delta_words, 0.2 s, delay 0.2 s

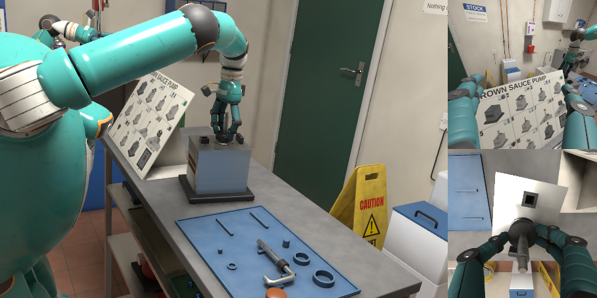R 41 372 1124, 0 100 -1, -50 1 87, 41, tips 0 -29 145, 12 28 146, -12 29 147. L -317 209 1422, 98 17 -1, -1 1 -100, 126, tips 0 75 145, 12 -74 147, -12 -74 147. Base. Camera 559, 4 35 93, 100 -10 0

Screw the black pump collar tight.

R down 1 away 1 cw 8 close 15t500514496i500492498m500490498 L right 0 B500500500
